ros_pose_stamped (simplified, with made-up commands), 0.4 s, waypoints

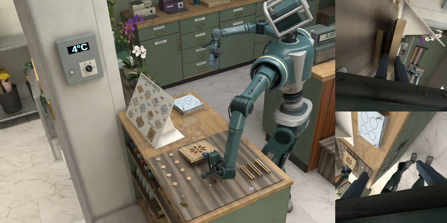R 526 -94 1069, -16 55 -82, 19 -80 -57, 110. L 213 578 920, 83 -50 -27, 23 -14 96, 15. Base. Camera -448 1700 2034, 52 -67 -54, -82 -57 -9
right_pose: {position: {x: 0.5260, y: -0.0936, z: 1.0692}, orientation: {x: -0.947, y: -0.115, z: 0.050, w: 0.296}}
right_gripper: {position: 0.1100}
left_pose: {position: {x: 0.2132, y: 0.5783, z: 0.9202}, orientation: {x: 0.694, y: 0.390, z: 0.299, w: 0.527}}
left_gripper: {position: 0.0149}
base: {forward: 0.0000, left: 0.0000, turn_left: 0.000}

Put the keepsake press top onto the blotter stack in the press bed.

right_pose: {position: {x: 0.5258, y: -0.0933, z: 1.0691}, orientation: {x: -0.947, y: -0.115, z: 0.050, w: 0.296}}
left_pose: {position: {x: 0.2274, y: 0.5590, z: 0.9520}, orientation: {x: 0.639, y: 0.359, z: 0.338, w: 0.591}}
left_gripper: {position: 0.0005}
base: {forward: -0.0001, left: -0.0002, turn_left: 0.000}
